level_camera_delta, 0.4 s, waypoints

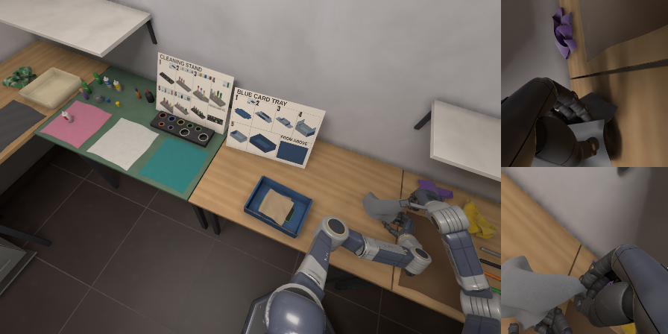R 647 805 317, 15 99 3, 39 -9 92, 0, tips 15 44 123, 21 57 126, 4 55 125, -12 50 122, -27 53 110. L 633 945 296, -29 67 68, -92 -1 -39, 17, tips 15 -32 124, 21 -64 125, 4 -64 125, -12 -63 122, -28 -65 109. Base. Camera 1004, 4 86 50, 100 -5 0

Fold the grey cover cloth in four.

R500500500500500500500t501505498i500493497m500499499r500500500l500500500 L500500500500500500492t500496499i500505500m500504500r500504500l501505500 B500500500
